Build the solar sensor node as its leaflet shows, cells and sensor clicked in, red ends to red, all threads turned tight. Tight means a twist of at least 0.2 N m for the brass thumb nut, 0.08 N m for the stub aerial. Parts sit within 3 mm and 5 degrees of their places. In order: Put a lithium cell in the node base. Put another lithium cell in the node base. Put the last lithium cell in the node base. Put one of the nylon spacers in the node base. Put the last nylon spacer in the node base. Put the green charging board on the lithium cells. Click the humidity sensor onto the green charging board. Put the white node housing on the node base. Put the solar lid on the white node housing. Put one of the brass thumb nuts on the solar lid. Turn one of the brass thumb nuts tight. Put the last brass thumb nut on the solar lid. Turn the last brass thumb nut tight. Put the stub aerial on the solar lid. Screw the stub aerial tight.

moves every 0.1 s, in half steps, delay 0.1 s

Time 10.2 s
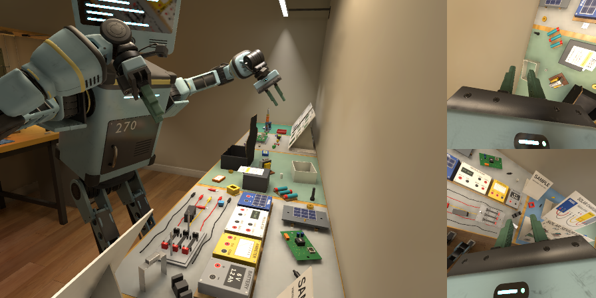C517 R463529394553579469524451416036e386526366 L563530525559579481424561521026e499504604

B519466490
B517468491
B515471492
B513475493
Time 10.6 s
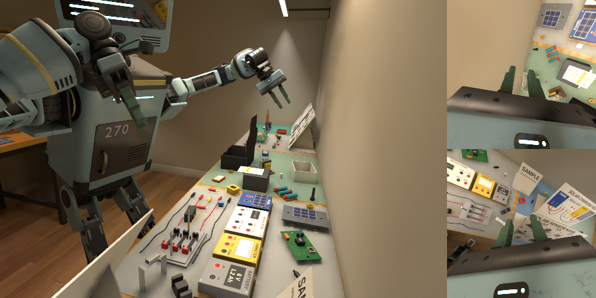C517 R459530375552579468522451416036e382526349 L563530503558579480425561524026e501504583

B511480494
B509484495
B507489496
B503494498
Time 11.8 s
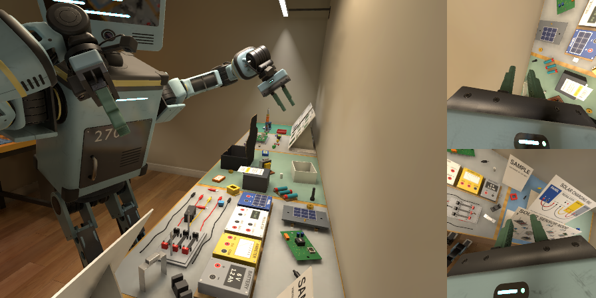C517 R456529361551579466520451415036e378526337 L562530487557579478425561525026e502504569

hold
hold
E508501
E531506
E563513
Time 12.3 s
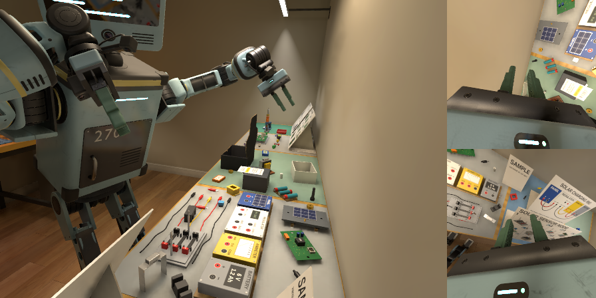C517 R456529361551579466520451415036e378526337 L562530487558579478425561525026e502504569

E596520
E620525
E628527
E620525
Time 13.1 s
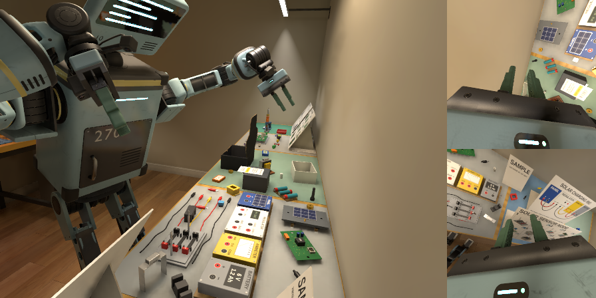C517 R456529361551579466520451415036e378526337 L562530487558579478425561525026e502504569

hold
hold
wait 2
L505522502503506503500
L510548503507514508500
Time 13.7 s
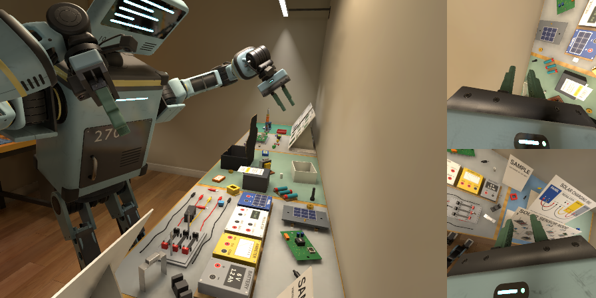C517 R456529361551579466520451415036e378526337 L562530487558579478425561525026e502504569

L515574505511520513500
L517588506515524516500
L518598508517528517500
L518600508517528517500e514516482
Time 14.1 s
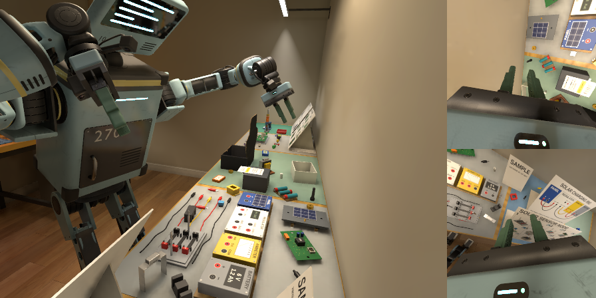C517 R456529361551579466520451415036e378526337 L565544488547585478425552540026e504508568

L518600508518528519500e517512478
L519600510518528519500e520516469
L519600510517528517500
L519600510517530517500
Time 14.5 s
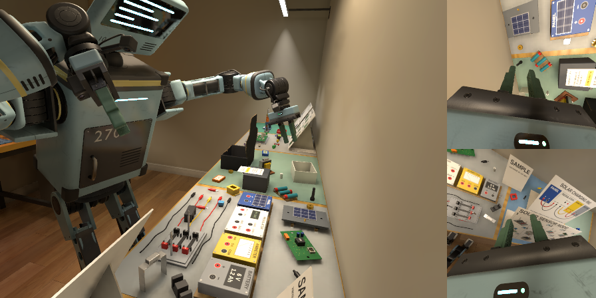C517 R456529361551579466520451415036e378526337 L569566490530594482430535562026e508512563

L519600510517530517500
L521598509517528517500
L520598512517528517500
L520598512517528517500
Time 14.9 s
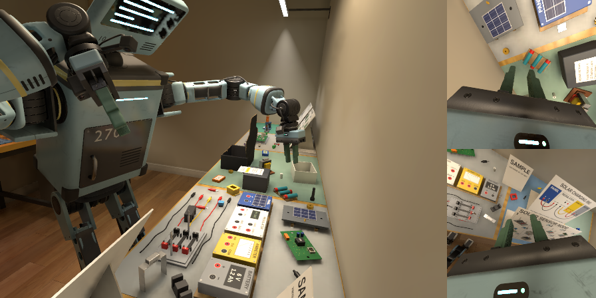C517 R456529361551579466520451415036e378526337 L573588492514598490442517579026e513518553

L517596511515524516500
L514588508511520513500e513544435
L508566505507512506500
L504544500503506501500
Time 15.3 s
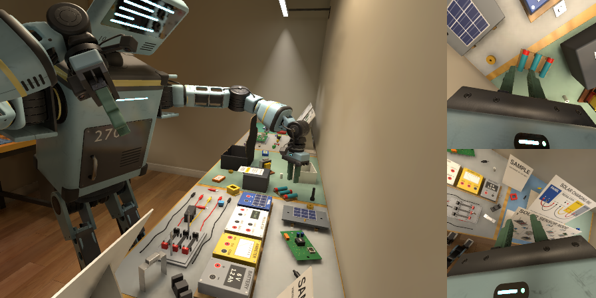C517 R456529361551579466520451415036e378526337 L577610495500600500457500590026e517530537

L501522502
hold
L500500500
hold
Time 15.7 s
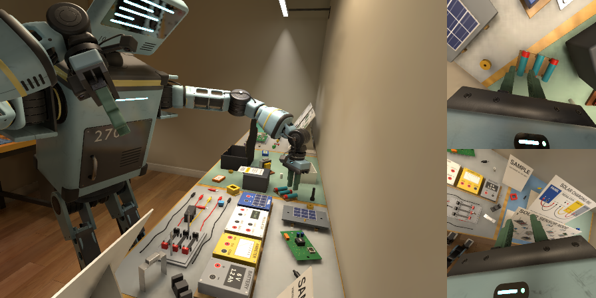C517 R456529361551579466520451415036e378526337 L577614495500600500459500591026e517532536

L500504500
L498518501500502500500
L496536501500504500500
L496542501
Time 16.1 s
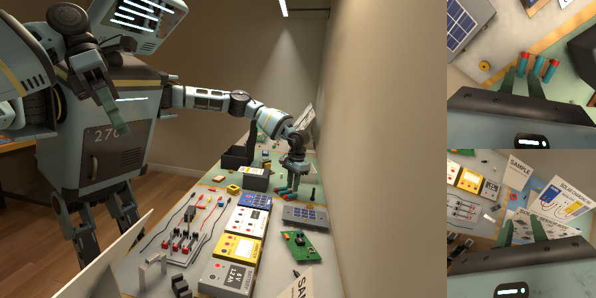C517 R456529361551579466520451415036e378526337 L577617495500600500459500591026e517533535

L499538503500502500500
L500530500
L500524500
L500512500
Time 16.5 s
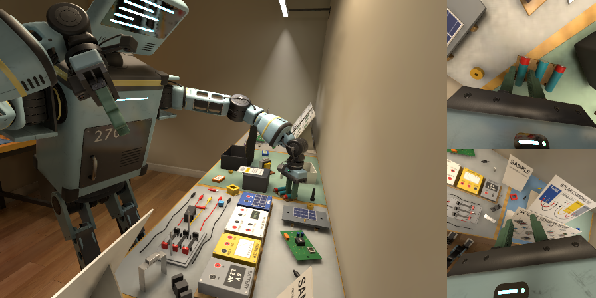C517 R456529361551579466520451415036e378526337 L577625495500600500461500592026e517537533

hold
hold
hold
L500500500502500499474
hold
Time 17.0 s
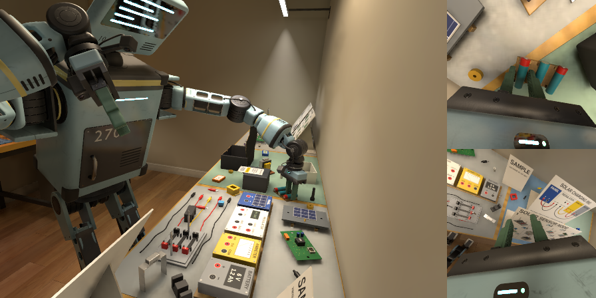C517 R456529361551579466520451415036e378526337 L576626495500600500461500592026e517538533

hold
hold
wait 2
L500484500
L500464500
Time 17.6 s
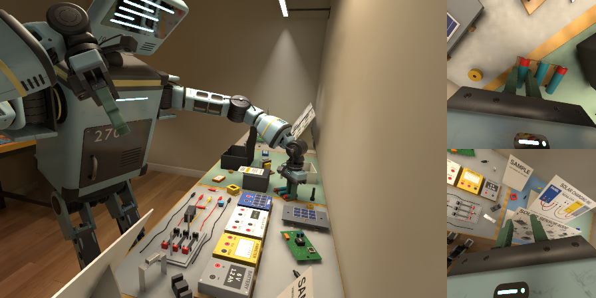C517 R456529361551579466520451415036e378526337 L576626495500600501461499592017e517538533

L500444500
L500430500498496501500
L497412497498490501500
L488406492501486502500
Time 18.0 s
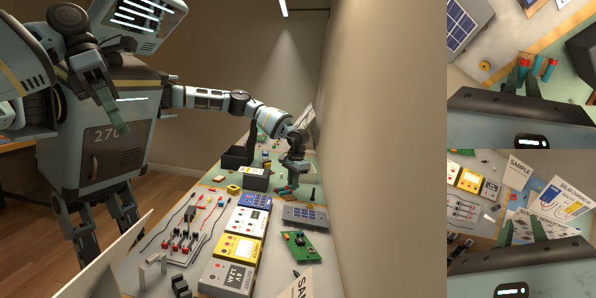C517 R456529361551579466520451415036e378526337 L577612495501600500459500591017e517532537

L464426473501482502500e493446522
L436456452500480500500
L419480441500482500500
L416494438501484502500
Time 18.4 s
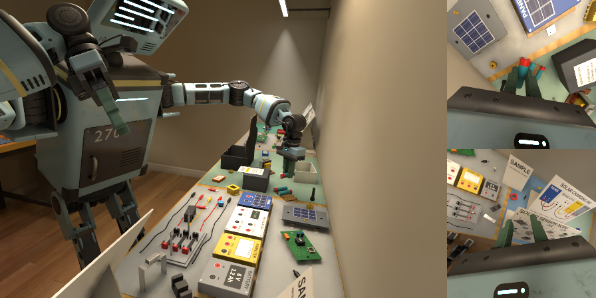C517 R456529361551579466520451415036e378526337 L567599488501600501447500585017e516522542

L415500436501484502500
L415500434500484500500
L413500435500484500500
L413500437501482502500e503486469
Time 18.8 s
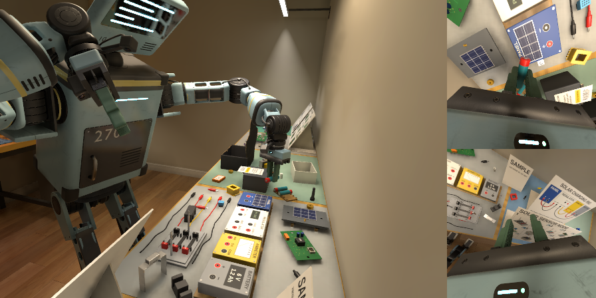C517 R456529361551579466520451415036e378526337 L548599474501600501437500578017e516519540

L415500436501482502500e503484463
L415500436500484500500e503488458
L415502434498484501500e503490452
L415500436498484501500
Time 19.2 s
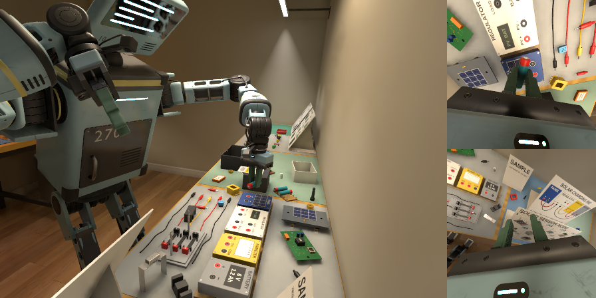C517 R456530361551579466520451415036e378526337 L530599460501600501428500570017e517516532

L415498436500484500500
L415500436500484500500
L413502437501482502500
L415500436500482500500e488494425
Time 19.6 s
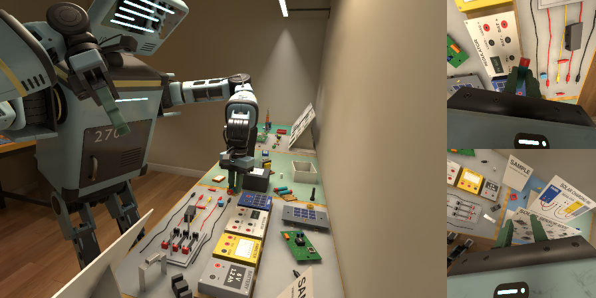C517 R456529361551579466520451415036e378526337 L511599446501600501420500560017e517514519

L415500436500484500500e483494418
L415500436500484500500e480494420
L413502437500484500500
L415496434498484501500
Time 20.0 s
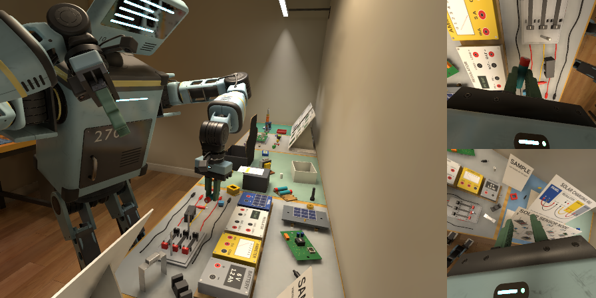C517 R456530361551579466520451415036e378526337 L493599433501600501413500550017e514514502

L415500436498484501500
L416502438500484500500
L419514441500482500500
L430530446500482500500e458520430
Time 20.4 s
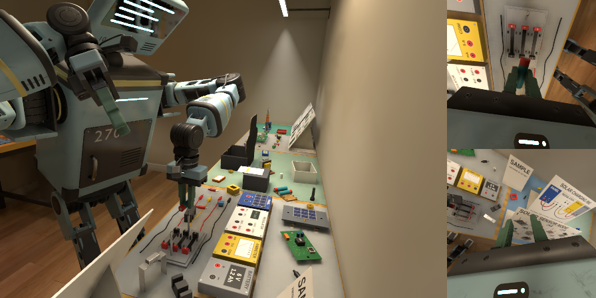C517 R456529361551579466520451415036e378526337 L474599419501600501408500539017e507515485

L457556465498484501500e467528448
L484574487498488501500e486542475
L500568500498492501500
L501548504
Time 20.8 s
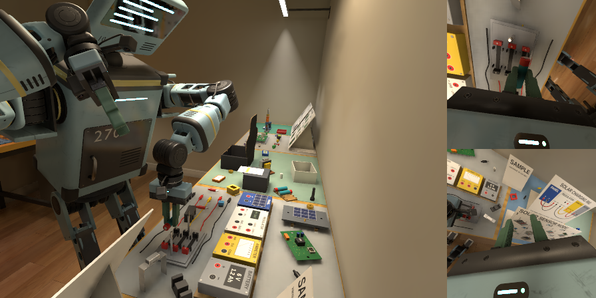C517 R456529361551579466520451415036e378526337 L466612413500600501404500528017e500521473

L502522499
hold
hold
hold
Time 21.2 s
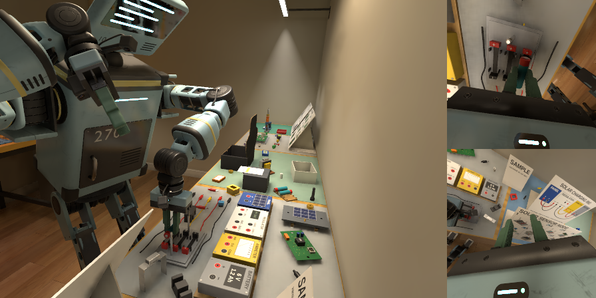C517 R456529361551579466520451415036e378526337 L466616413501600500404500528017e500526473

L498506505502500499500
L497516508504500499500
L496522506
L498522501
L500522500
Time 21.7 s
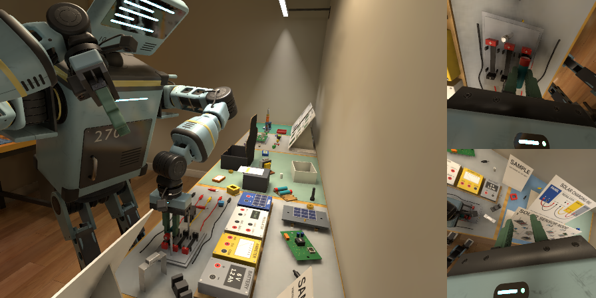C517 R456529361551579466520451415036e378526337 L466619414501600502404501528017e499527472

L501524502
L501526504
L501528504
L501530504
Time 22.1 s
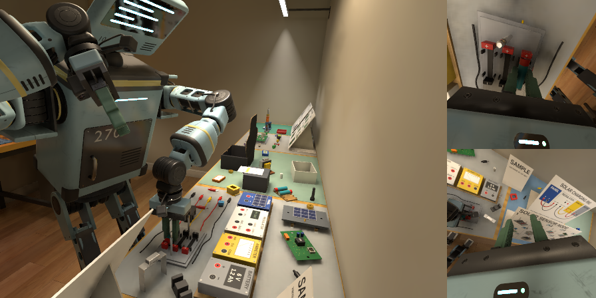C517 R456529361551579466520451415036e378526337 L466623413501600501404501528017e498530471

L501534504
L500534504
L500530504
hold
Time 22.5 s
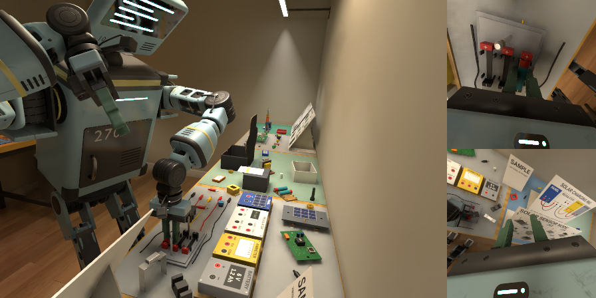C517 R456530362551579466520451415036e378526337 L466624413501600501404501528017e498531471

hold
L501514504
L501504504502500499510
L500502504502500499506
hold
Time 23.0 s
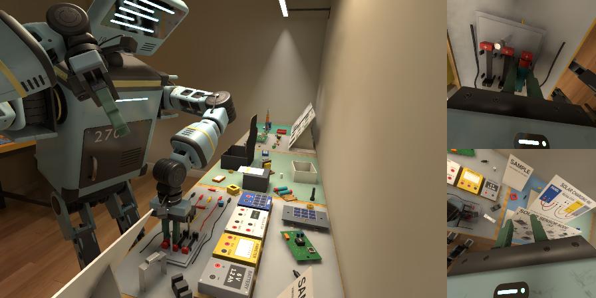C517 R456530361551579466520451415036e378526337 L466624413501600501404501528026e498531471

hold
L501502502
hold
hold
L501482502
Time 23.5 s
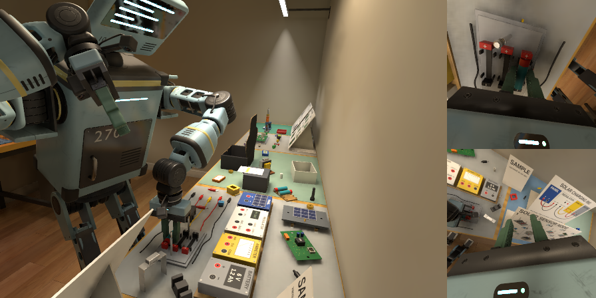C517 R456529361551579466520451415036e378526337 L466624414501600501404501528023e498531471

L500458500500498500503
L499432498500492500500
L500420500500484500500e506444510
L503412503500474500500e506438515
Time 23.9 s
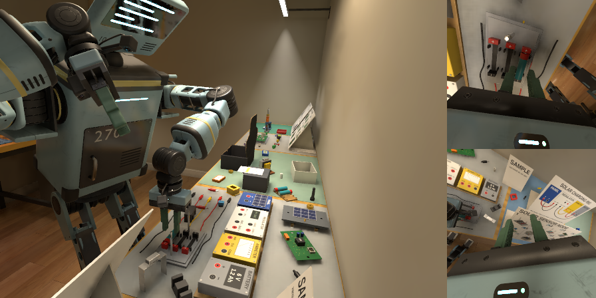C517 R456529361551579466520451415036e378526337 L466614414501600501403501524026e499526473

L509416507500466500500
L525436520500464500500
L540458536500464500500
L558478550502464499500
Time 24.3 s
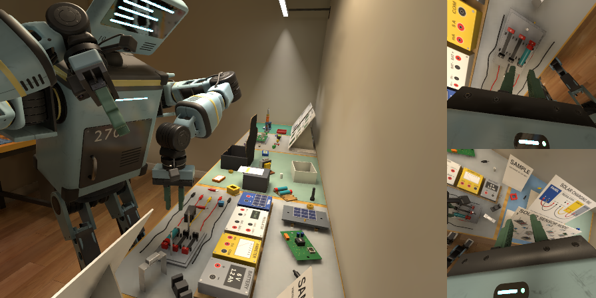C517 R456529361551579466520451415036e378526337 L470598417501600501400501499026e502514478

L570494559502464499500
L573502562500464500500
L575500561500462500500e532490578
L576500563500462500500e525486576
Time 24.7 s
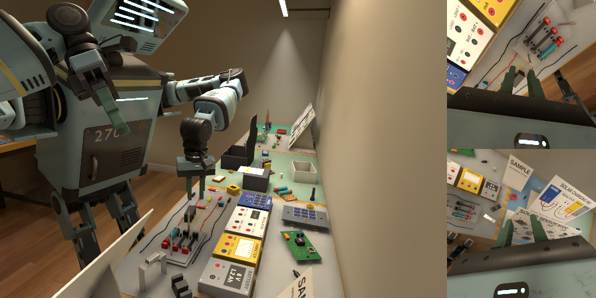C517 R456529361551579466520451415036e378526337 L484596429501600501404501472026e509510492

L574500564500464500500
L574500564500464500500
L574502564500464500500
L575500561500464500500
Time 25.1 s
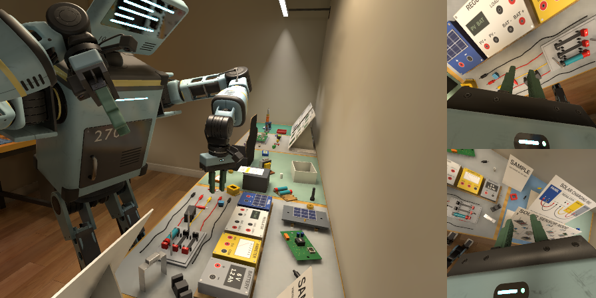C517 R456529361551579466520451415036e377526337 L501596443501600501415501447026e514509509

L576500563502464499500
L576500563502462499500e503496568
L575500561499462498500
L573500562499464498500
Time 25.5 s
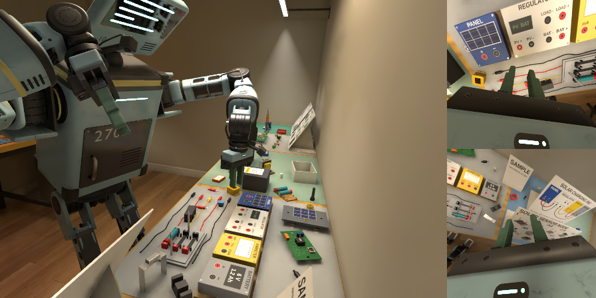C517 R456529361551579466520451415036e378526337 L517596457500600501434501425026e516509525

L574500564500464500500
L574500564500464500500e497524559
L576500563500464500500e496526555
L576500563500464500500
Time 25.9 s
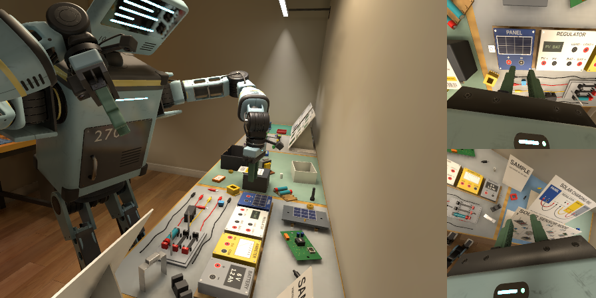C517 R456529361551579466520451415036e378526337 L533596470500600501456501410026e516512539

L573500562500464500500
L573500562500464500500
L573500562502464499500
L576500563501462497500
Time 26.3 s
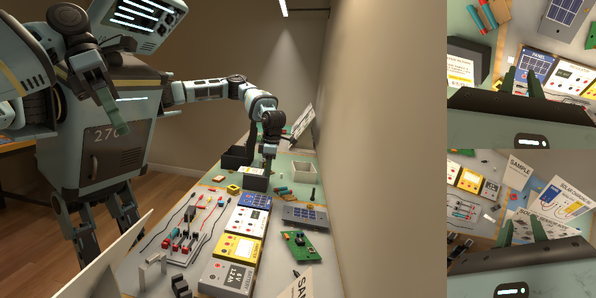C517 R456529361551579466520451415036e377526337 L549596484500600501483501402026e514515547

L576500563499462498500
L576500563500464500500e500506504
L572504560500464500500e502504495
L559520548499464498500
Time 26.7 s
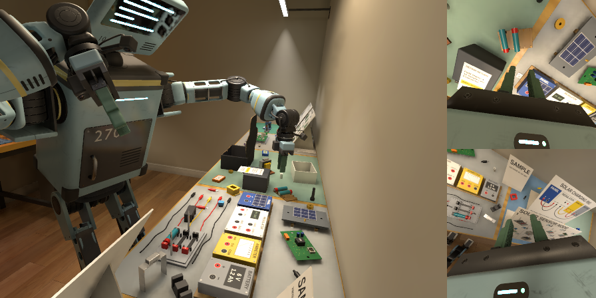C517 R456529361551579466520451415036e377526337 L565596498500600501510501401026e514517550

L541540534501464497500
L522564517502470499500
L508576505500476500500
L501566502500486500500
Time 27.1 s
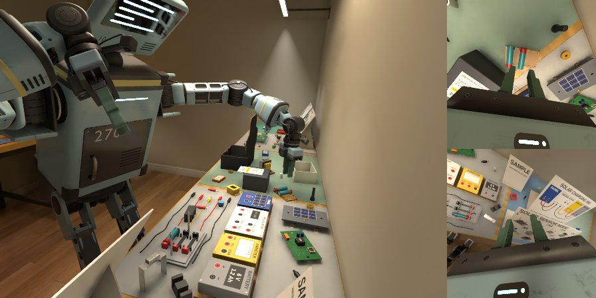C517 R456529361551579466520451415036e378526337 L573606504500600501534501406026e515522547

L500544500499494498500
L499522498
hold
L500500500
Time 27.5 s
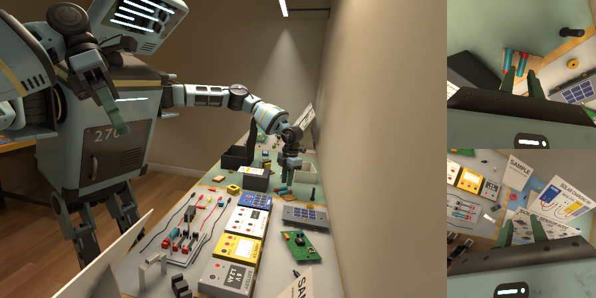C517 R456529361551579466520451415036e378526337 L573614504501600501539500408026e516527545

hold
L500502500
L499520498
L499538498
L499544498
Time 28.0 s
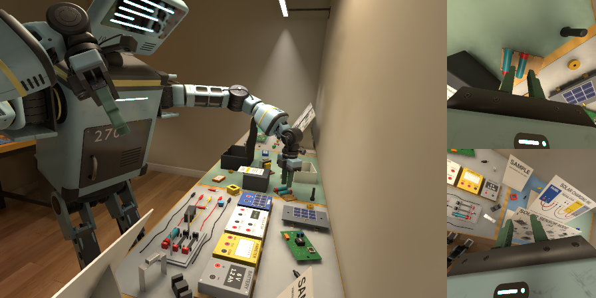C517 R456529361551579466520451415036e378526337 L573617504501600501539500408026e516528545

L500538496
L499530498500498500500
L500524500
L500514500500500500500
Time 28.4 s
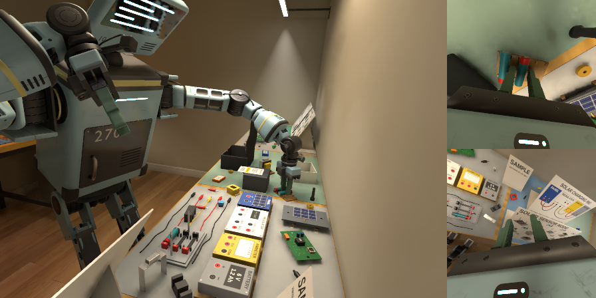C517 R456529361551579466520451415036e378526337 L573625504500600501539500408026e516533542

hold
hold
L500498500500500500474
hold
hold
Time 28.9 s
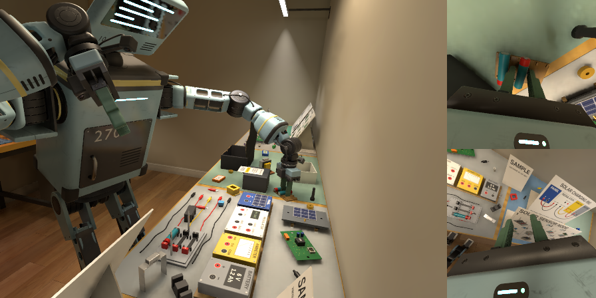C517 R456529361551579466520451415036e378526337 L573626504500600501539500408025e516534541

hold
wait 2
L500484500
L500466500
L500446500500504500500
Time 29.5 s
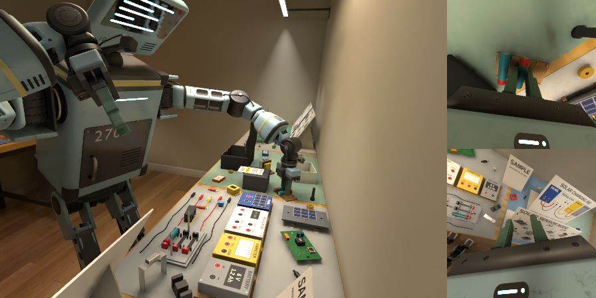C517 R456529361551579466520451415036e378526337 L573625504500600501539501408017e516533542

L500432500500510500500
L499418498500520500500e496454519
L494414496501530502500
L482428486501536502500
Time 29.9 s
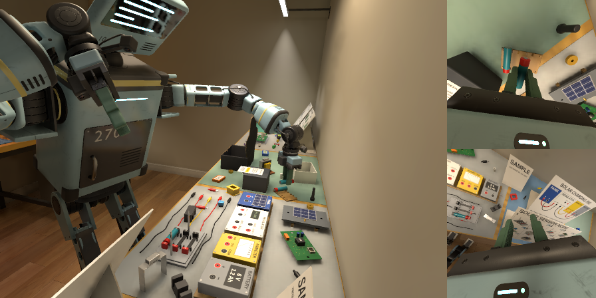C517 R456529361551579466520451415036e378526337 L573610503501600501532500405017e516525546

L469448469500538500500
L452472454500538500500
L439490442500538500500
L431500437501536502500
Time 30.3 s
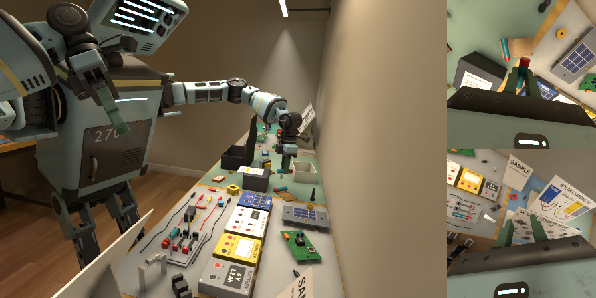C517 R456529361551579466520451415036e378526337 L566599497501600501504501400017e514519549

L430500435501536502500
L430500435500538500500e504486477
L430500435498538501500
L430498435498536501500
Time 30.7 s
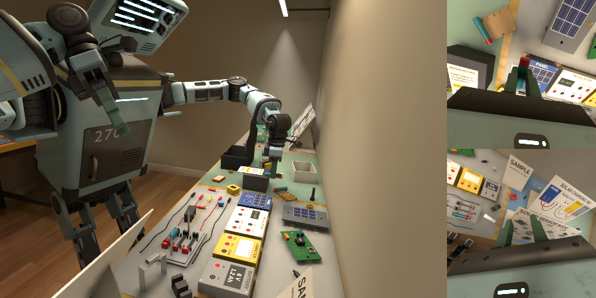C517 R456529361551579466520451415036e378526337 L551599484500600501476501403017e515517546

L431502437501536502500
L431500437500538500500
L430500435500538500500e505490453
L430500435500536500500e505490447
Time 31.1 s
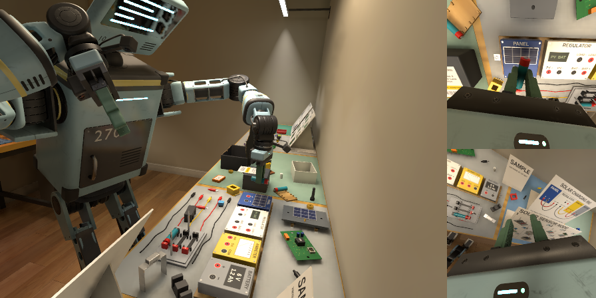C517 R456529361551579466520451415036e378526337 L536599470500600501450501413017e516516539

L432500434500536500500e504492443
L430500435499536503500e503500441
L430498435499536503500e500496438
L431502437500538500500
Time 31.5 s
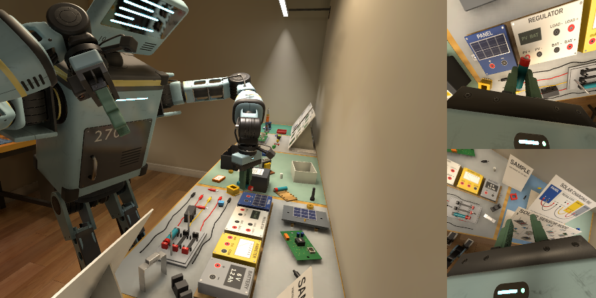C517 R456529361551579466520451415036e378526337 L521599455500600501429501430017e517514526

L432500434500538500500
L430500435500536500500
L431500437500536500500
L431500437498538501500
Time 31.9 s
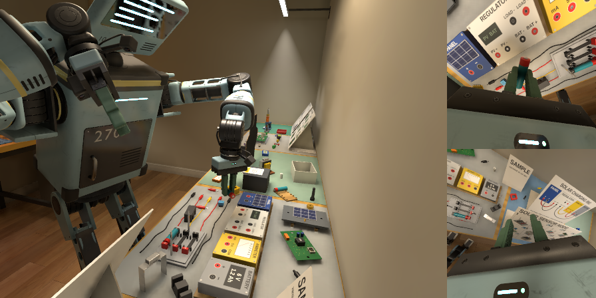C517 R456529361551579466520451415036e378526337 L506599441501600501412501453017e516514511

L430500435498538501500
L430500435500536500500e475502424
L430500435500536500500e470502424
L432498434498536501500e467506427
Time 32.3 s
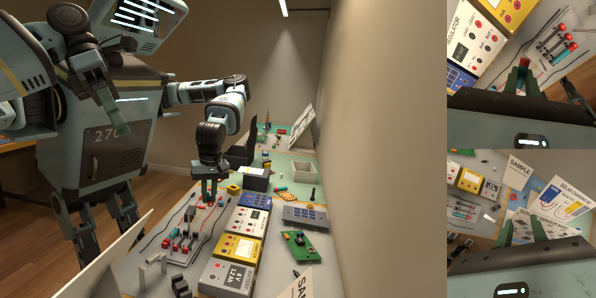C517 R456529361551579466520451415036e378526337 L491599427501600501402501479017e512515495

L433502438498538501500e465510432
L444516449500538500500
L457536461500536500500
L476558477500532500500
